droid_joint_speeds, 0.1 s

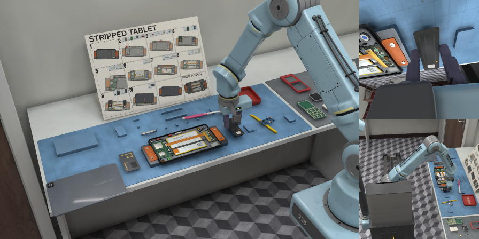R joints 78 43 5 110 -16 35 13, 182 -460 39, -2 4 -100, -100 0 2, 32. Torso joints 518. Base. Camera 740 480 877, -30 -74 -60, -92 39 -2

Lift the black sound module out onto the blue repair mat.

[0.00, 0.04, -0.01, -0.01, 0.01, -0.04, 0.01, 0.59, 0.000, 0.000, 0.000, 0.00]
